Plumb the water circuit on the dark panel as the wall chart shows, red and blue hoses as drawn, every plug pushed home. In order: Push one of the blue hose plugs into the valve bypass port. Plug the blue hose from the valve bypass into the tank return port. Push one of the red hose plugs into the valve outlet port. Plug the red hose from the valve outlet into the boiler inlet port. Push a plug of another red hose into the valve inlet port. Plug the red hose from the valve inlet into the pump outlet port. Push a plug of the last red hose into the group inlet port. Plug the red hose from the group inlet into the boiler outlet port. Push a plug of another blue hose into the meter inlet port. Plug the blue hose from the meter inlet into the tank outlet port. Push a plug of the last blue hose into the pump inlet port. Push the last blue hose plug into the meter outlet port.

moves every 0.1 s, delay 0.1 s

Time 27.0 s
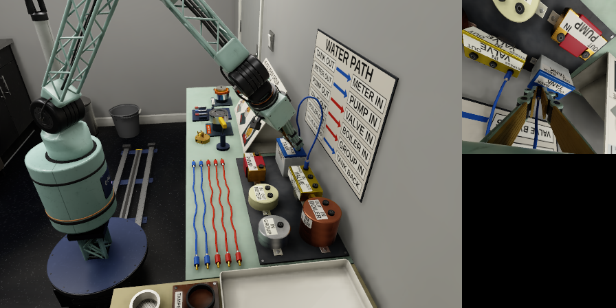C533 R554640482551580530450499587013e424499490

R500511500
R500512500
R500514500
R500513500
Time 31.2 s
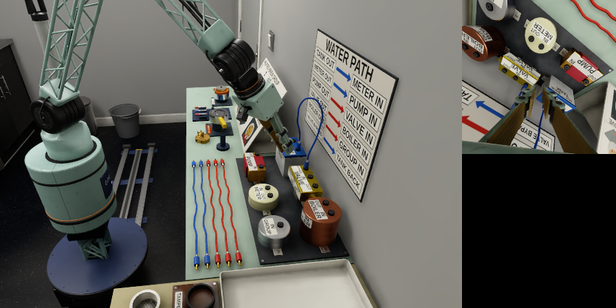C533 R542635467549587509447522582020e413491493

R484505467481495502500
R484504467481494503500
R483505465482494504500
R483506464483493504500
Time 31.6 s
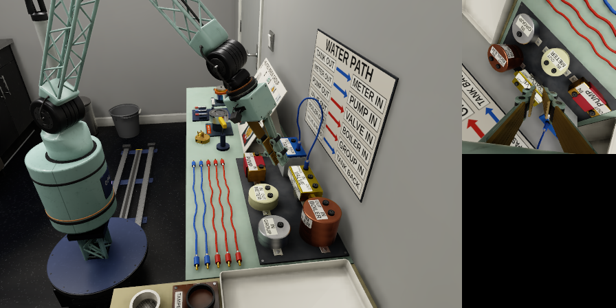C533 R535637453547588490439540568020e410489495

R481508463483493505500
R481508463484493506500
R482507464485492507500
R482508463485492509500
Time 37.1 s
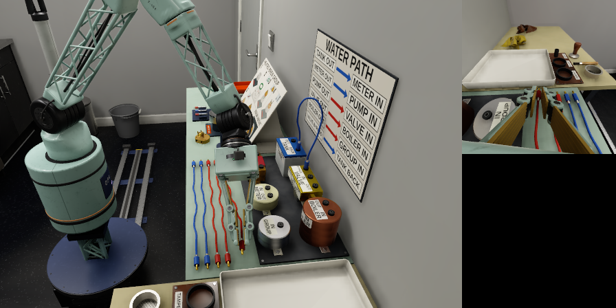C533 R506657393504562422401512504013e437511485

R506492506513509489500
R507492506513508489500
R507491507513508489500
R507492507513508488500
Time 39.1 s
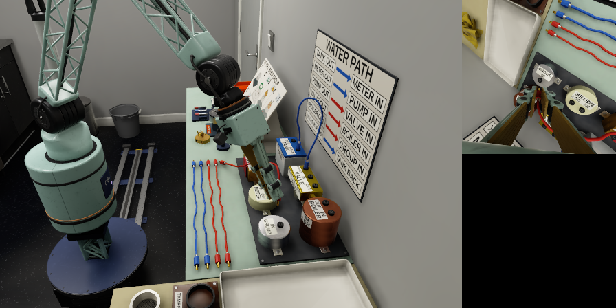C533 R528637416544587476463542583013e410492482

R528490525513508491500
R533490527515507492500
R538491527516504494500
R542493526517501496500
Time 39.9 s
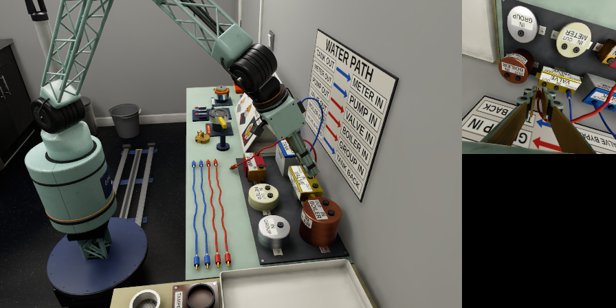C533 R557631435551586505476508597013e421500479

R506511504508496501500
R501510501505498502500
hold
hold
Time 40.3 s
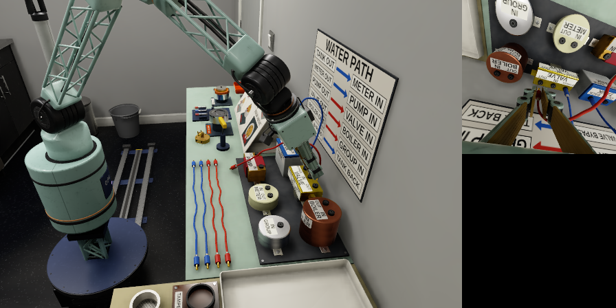C533 R559635436548586516472498596013e427507473

R499501501
hold
R500501500500499500500
hold
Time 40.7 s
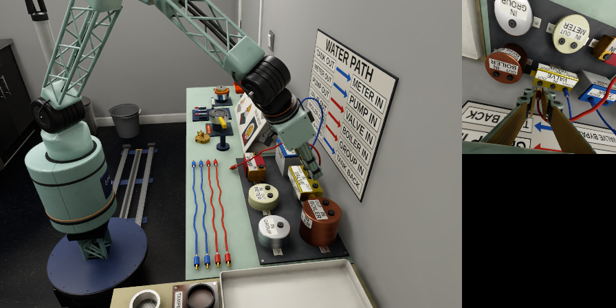C533 R559636437548586516471498596013e428507473

R500501500
R500503501
R500505501
R500506501
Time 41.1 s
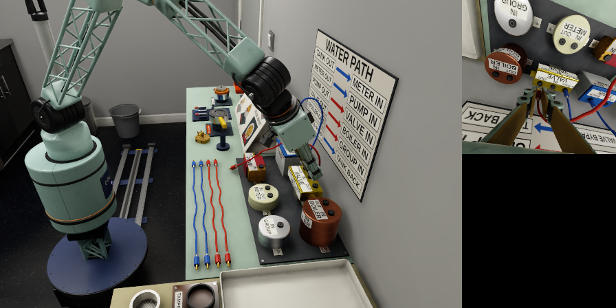C533 R559637437548586517471498596013e428507473

R499506500
R499506500500500499500
R499506500
R500505501
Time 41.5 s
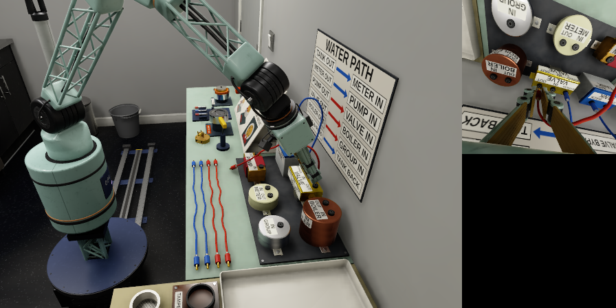C533 R559639437548586517471498596013e429508472

R500505500
R500506500
R500506500
R500506500
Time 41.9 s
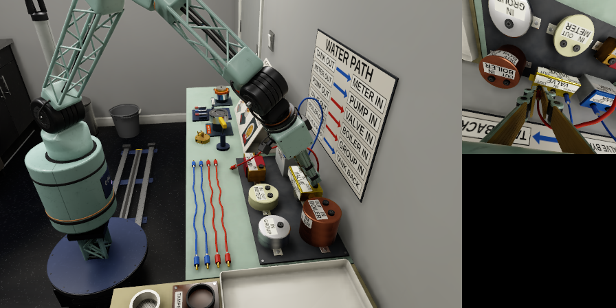C533 R559642437548586517470498596013e429509472

R500506500
R500508500
R500509500
R500509500
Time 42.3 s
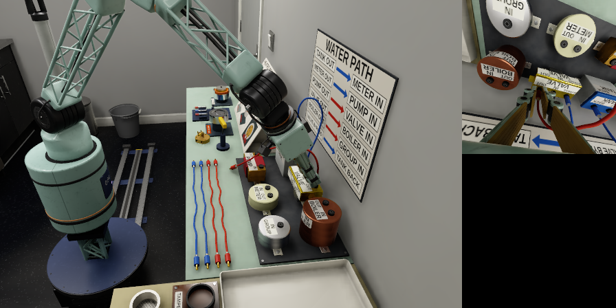C533 R559643437549586517471498596013e430509471

R500511500
R500512500
R500513500
R500513500
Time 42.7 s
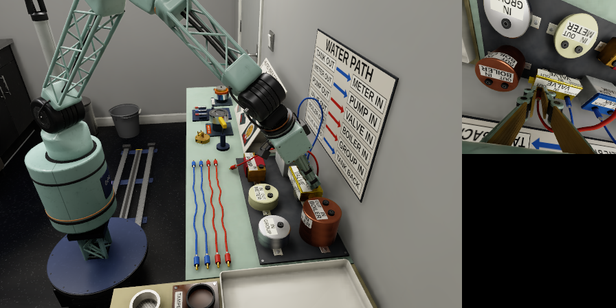C533 R559645437550585517471498596014e430510471

R500515500
R500514500
R500516500
R500518500
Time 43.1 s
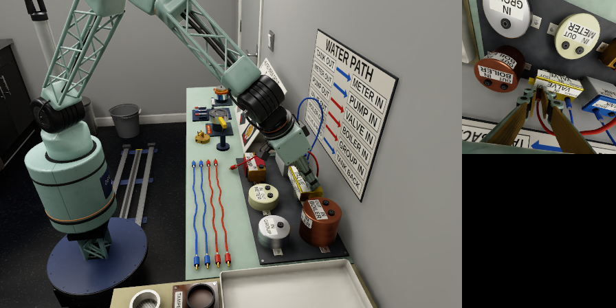C533 R559646437550585517470499595013e430510471

R500520500500500503500
R501502499500500501500
R501502500500500502500
hold
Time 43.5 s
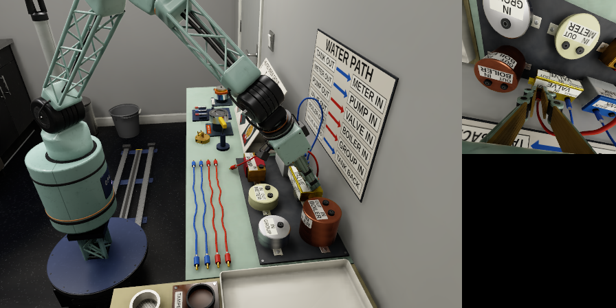C533 R559646437550585517470499595013e430510471

hold
R500502499
hold
R500500500500500500500
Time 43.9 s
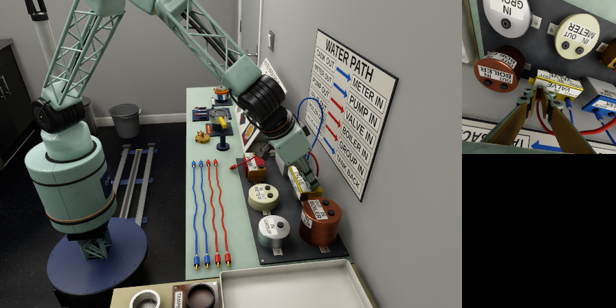C533 R559646437549585517470499595013e430510471

hold
hold
hold
R500501500500500500514
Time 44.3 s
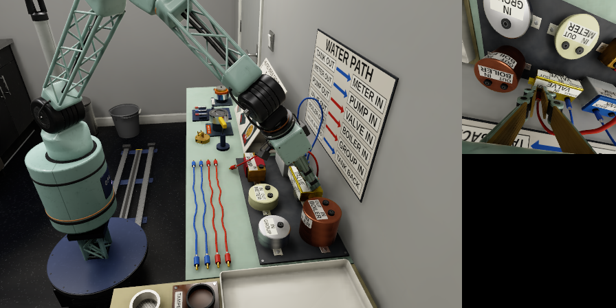C533 R559646437549586516470499595013e430510471

hold
R500502500500500501500
hold
hold
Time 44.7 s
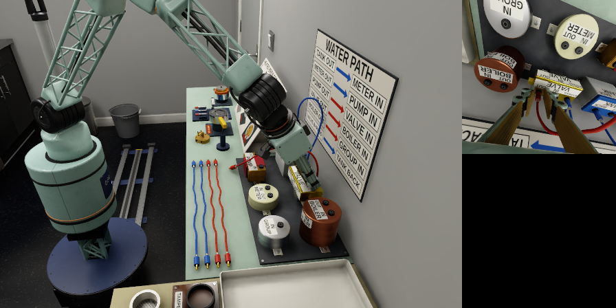C533 R559646437549586516470499595027e430510471

hold
hold
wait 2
R499501499
R498498499
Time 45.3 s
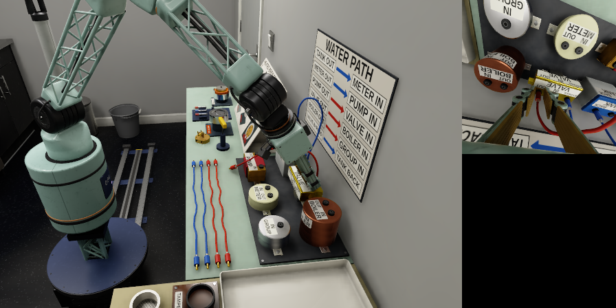C533 R559646437549586516470499595027e430510471

R495492498
R491485497501500501500
R484482497502501502500
R478483498502503503500
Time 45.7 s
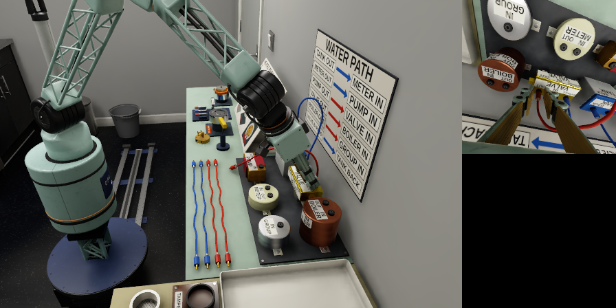C533 R557642436548586517470498595028e428508471

R470487502504506504500
R462492506506508507500
R456497511507510509500
R453501516508511511500
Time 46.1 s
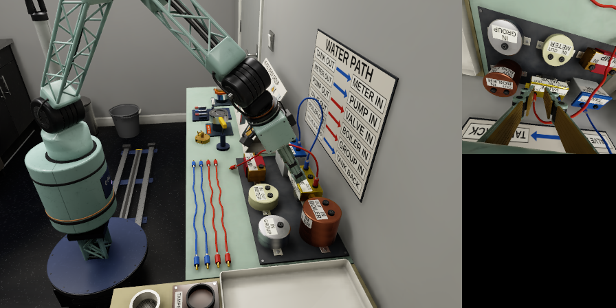C533 R544637437545587518479491597028e420501473

R452503521508511513500
R453505524508510514500
R455505528508510514500
R457506531508510514500
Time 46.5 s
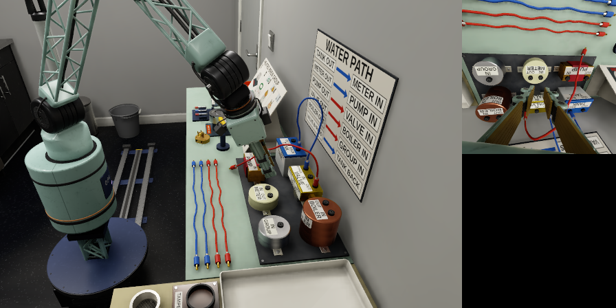C533 R525638445536591521497479598028e411494478

R460507535507509515500
R462509537506508516500
R467511540506507516500
R473512543505506516500
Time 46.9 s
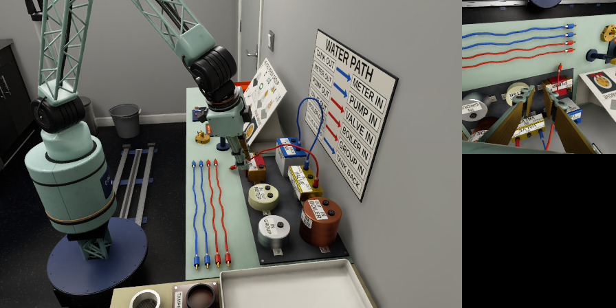C533 R507640459522594525517471594028e406490484

R482516542504505515500
R490518540503505515500
R497520532503504513500
R502520524502503511500
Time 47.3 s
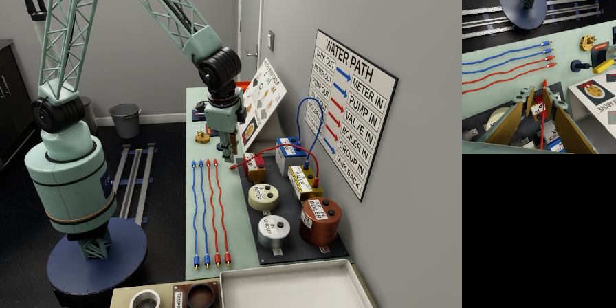C533 R498646476506596528531471591028e411490490

R503517514502502508500
R503513508501502505500
R500507503501501502500
hold
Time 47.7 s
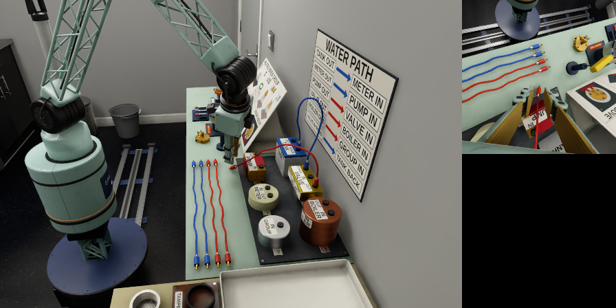C533 R499654484495595530539474589028e420496491

R500500499
hold
hold
R501504501500500501500
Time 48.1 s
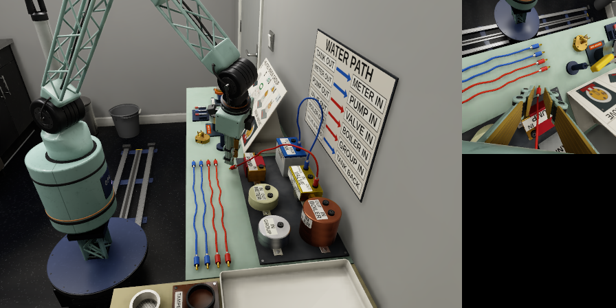C533 R499654484495595530539474588028e421496491

R502509503501500502500
R503514504502500502500
R502516505502500502500
R502515505
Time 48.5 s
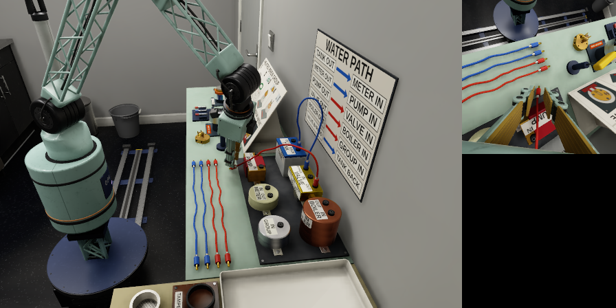C533 R500658485493594532539473588028e424499490

R502513504
R501509502
R501507502
hold
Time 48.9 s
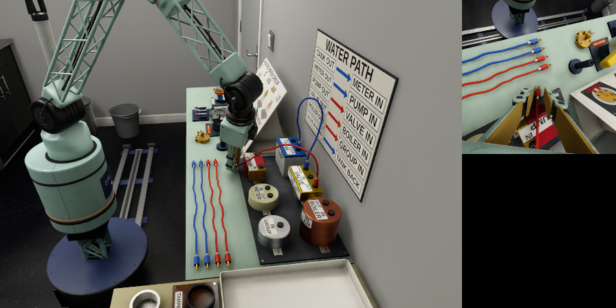C533 R501663486492594532540473588028e428502489

hold
hold
R500500500
R500500500500500500472
R500500500
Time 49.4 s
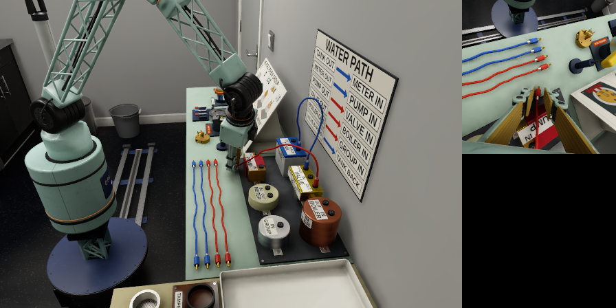C533 R501664487492594532540473588028e428502489

hold
hold
hold
hold
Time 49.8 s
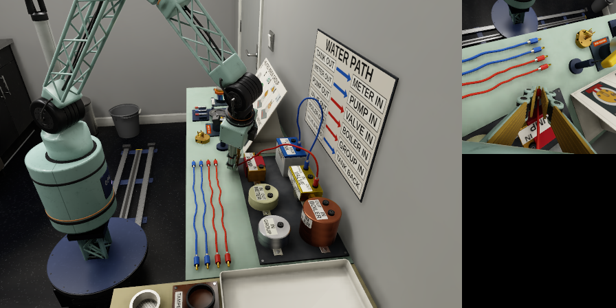C533 R501664487492594532540473588014e428502489

hold
R500498499
R499494498
R499488494500500499500
R500483489500500498500
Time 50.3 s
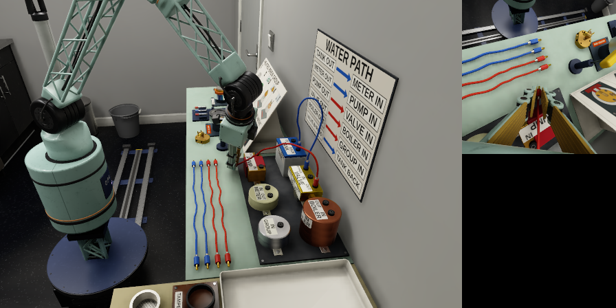C533 R501662486492594532540473588013e428502489

R503479481500501495500
R507478473499501492500
R513477464498501489500
R519478458496500487500
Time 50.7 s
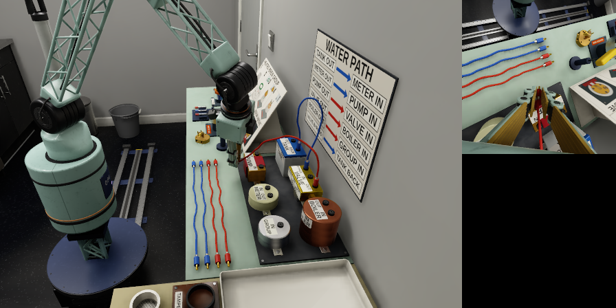C533 R503653477501595532538470588013e421497487

R525479455495500486500
R529480456494500485500
R532481456493499485500
R534482457492499485500
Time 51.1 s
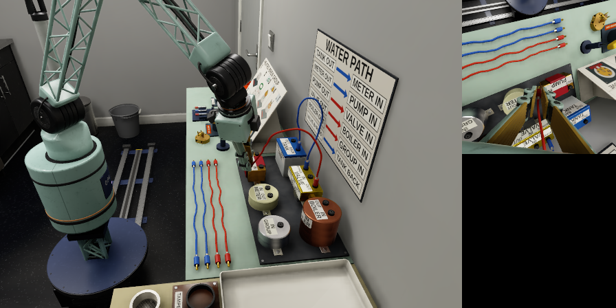C533 R513644458519595526531469590013e414495482

R535482457491499485500
R535482458491499485500
R536483458490498486500
R537484459490498487500
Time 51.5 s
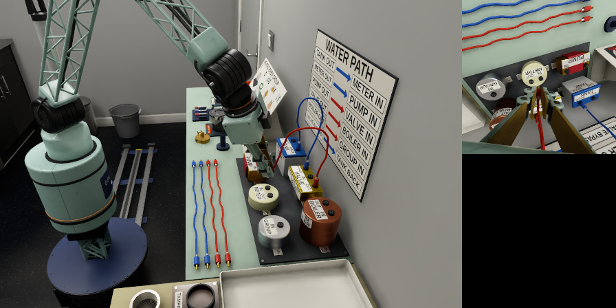C533 R528637440536592517522474594013e412495477

R538485460490498487500
R539485460489498487500
R540486460489498488500
R541488462489498489500
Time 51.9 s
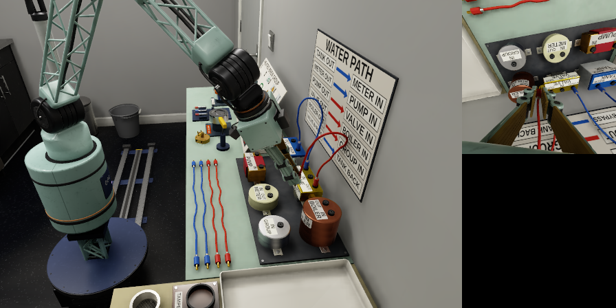C533 R544630422550586507514484598013e415498472

R539492466489498489500
R535499472490499490500
R526505480492499493500
R518509487494499495500
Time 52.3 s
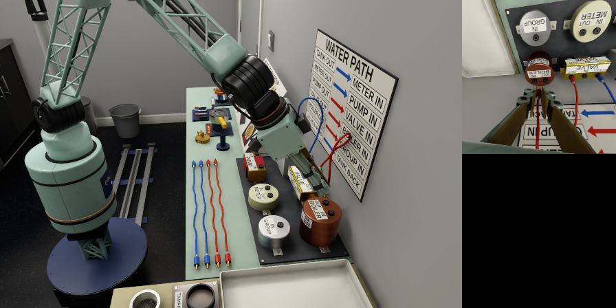C533 R559628408559580498510495599013e420504468

R510510494496499497500
R504510499
R501507501499500500500
hold
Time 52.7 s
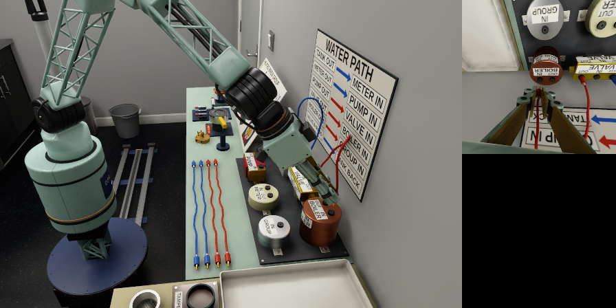C533 R562632406562578495508499600013e424507466

hold
hold
hold
R500502501
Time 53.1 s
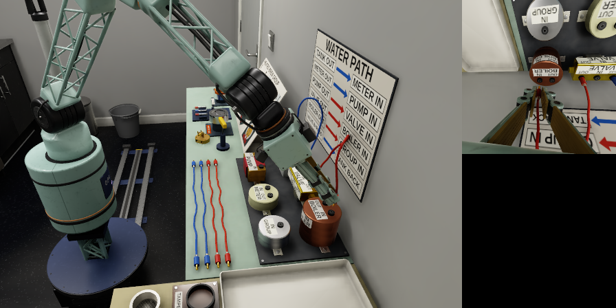C533 R562632406562579495508500600013e424507466

R500504500
R500506500
R499506499
R499505499499500500500
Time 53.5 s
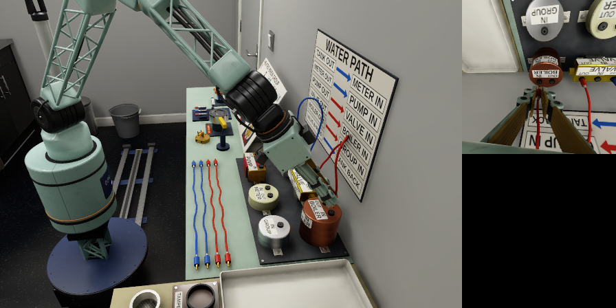C533 R562634406562579495508500600013e424508466

R499505499
R499506500
R499507501
R500506501
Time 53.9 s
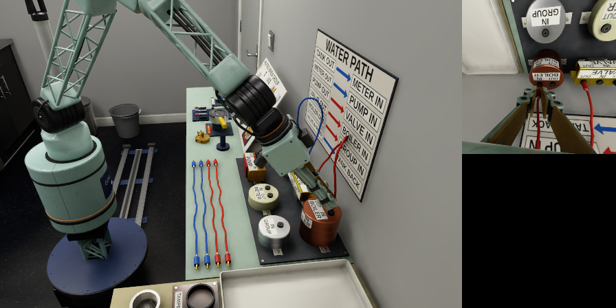C533 R562636405562578495508501600013e425509465

R500506500
R500506500
R500506500
R500507500
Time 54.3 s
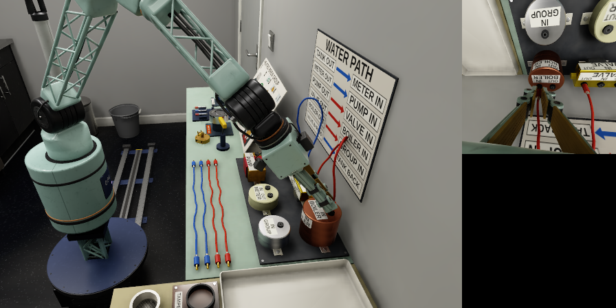C533 R562638406562578494508501600013e426509465

R500508500
R500508500
R500510500
R500512500
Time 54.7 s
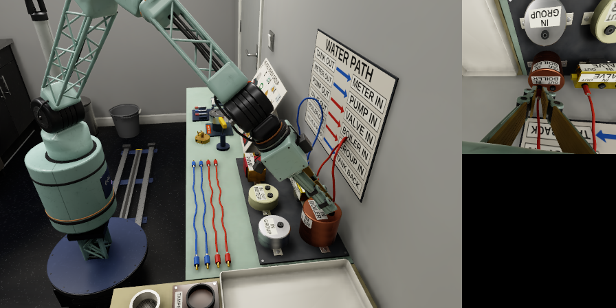C533 R562640406563578494508501600013e426510464

R500513500
R500513500
R500514500
R500515500
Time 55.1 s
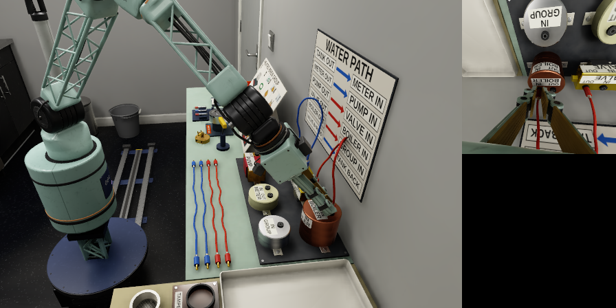C533 R562641406563577494508501600014e427510464

R500515500
R500516500500499502500
R500519500
hold
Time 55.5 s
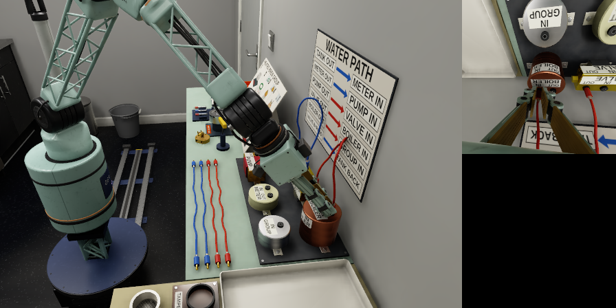C533 R562642405563577495508500600013e427511463

R501502499500500501500
hold
R500502500
hold
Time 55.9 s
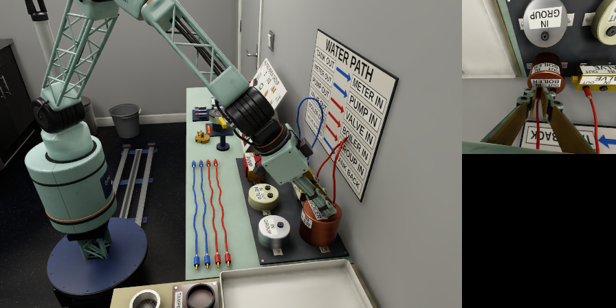C533 R562642405562578495508500600013e427511463

hold
hold
R500500500
hold
